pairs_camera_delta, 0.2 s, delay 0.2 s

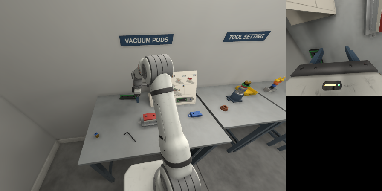R -44 24 869, 0 75 66, -2 66 -75, 74. Base. Camera 691, 0 -75 -67

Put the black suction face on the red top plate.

position x=-82 y=-29 z=+72 rotation rx=+0.1 ry=-1.1 rz=-0.8 | base forward=+0 left=+0 turn_left=+0.0
